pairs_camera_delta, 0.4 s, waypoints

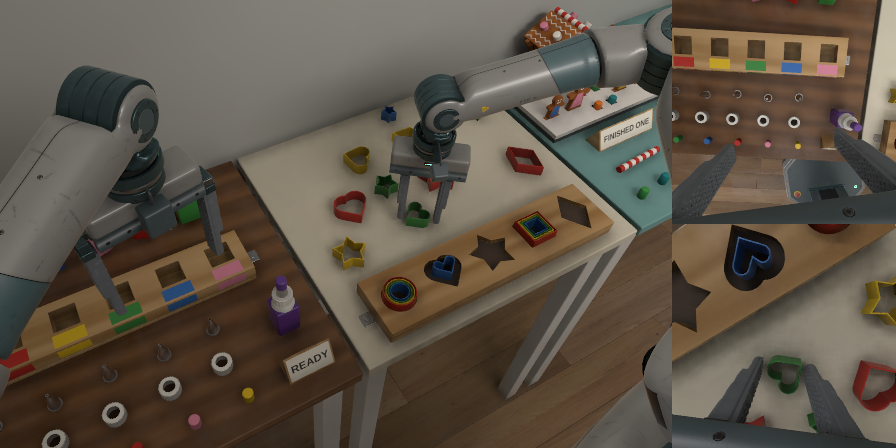R 156 -21 1099, -2 63 78, -99 -14 9, 55. L -211 60 736, -2 63 77, 76 -50 42, 128. Base. Camera 865, 2 -63 -78

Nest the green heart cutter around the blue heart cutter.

R: position x=-1 y=+4 z=+4 grip=-15 | L: position x=+0 y=+0 z=+0 rotation rx=+0.1 ry=+0.0 rz=+0.0 | base forward=+0 left=+0 turn_left=+0.0
